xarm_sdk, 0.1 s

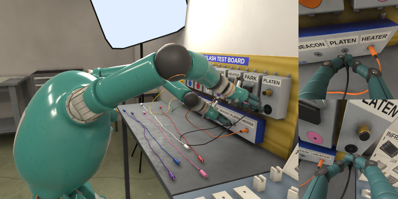R 700 -305 210, 84 -9 -53, 12 -92 36, 0, tips 0 -6 143, 12 0 144, -12 17 147. L 703 -137 86, 83 -8 -56, -16 -98 -10, 0, tips 0 6 144, 12 2 144, -12 -15 148. Base. Camera 48 -937 462, 29 92 -25, 95 -31 -2
right.set_servo_cartesian([700.0, -304.6, 209.9, 145.6, -50.3, 35.3])
right.set_gripper_position(0)
right.move_thumb(0.0, -5.9, 143.0)
right.move_index(11.5, -0.1, 143.6)
right.move_middle(-11.5, 17.2, 147.4)
left.set_servo_cartesian([703.0, -137.3, 85.5, -170.1, -55.5, -17.3])
left.set_gripper_position(0)
left.move_thumb(0.0, 6.2, 143.8)
left.move_index(11.5, 2.1, 144.1)
left.move_middle(-11.5, -15.0, 148.0)
base.move(0.0, 0.0, 0.0)

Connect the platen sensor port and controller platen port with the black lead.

right.set_servo_cartesian([702.4, -304.0, 209.9, 145.9, -50.1, 34.8])
right.move_thumb(0.0, 5.0, 137.3)
right.move_index(11.5, -4.9, 141.2)
right.move_middle(-11.5, 1.8, 141.7)
left.set_servo_cartesian([705.0, -136.4, 84.0, -170.1, -55.5, -16.6])
left.move_thumb(0.0, -5.8, 137.8)
left.move_index(11.5, 7.5, 141.1)
left.move_middle(-11.5, 1.7, 140.9)
base.move(0.0, -0.1, 0.0)
